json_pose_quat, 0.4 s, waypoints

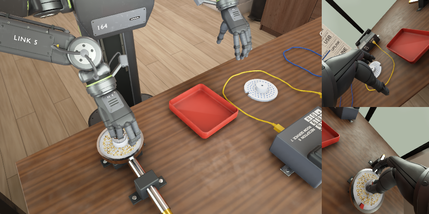R 524 -142 86, -1 0 -100, 99 16 -1, 41, tips 13 12 105, 20 65 105, 5 66 105, -8 34 56, -18 33 50. L 405 246 128, 0 0 -100, -100 0 0, 81, tips 13 10 103, 18 -89 104, 3 -90 105, -11 -90 102, -24 -88 86. Camera 883 -216 538, -63 29 -72, 46 89 -4
{"right": {"position": [0.524, -0.142, 0.086], "rotation": [0.002, -0.647, -0.762, 0.003], "gripper": 0.041, "thumb": [0.013, 0.012, 0.105], "index": [0.020, 0.065, 0.105], "middle": [0.005, 0.066, 0.105], "ring": [-0.008, 0.034, 0.056], "little": [-0.018, 0.033, 0.050]}, "left": {"position": [0.405, 0.246, 0.128], "rotation": [0.001, 0.707, -0.707, 0.000], "gripper": 0.081, "thumb": [0.013, 0.010, 0.103], "index": [0.018, -0.089, 0.104], "middle": [0.003, -0.090, 0.105], "ring": [-0.011, -0.090, 0.102], "little": [-0.024, -0.088, 0.086]}}

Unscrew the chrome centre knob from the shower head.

{"right": {"position": [0.522, -0.187, 0.086], "rotation": [0.001, -0.647, -0.763, 0.001], "gripper": 0.042, "thumb": [0.011, 0.013, 0.104], "index": [0.020, 0.066, 0.105], "ring": [-0.008, 0.034, 0.055]}, "left": {"position": [0.405, 0.245, 0.128]}}
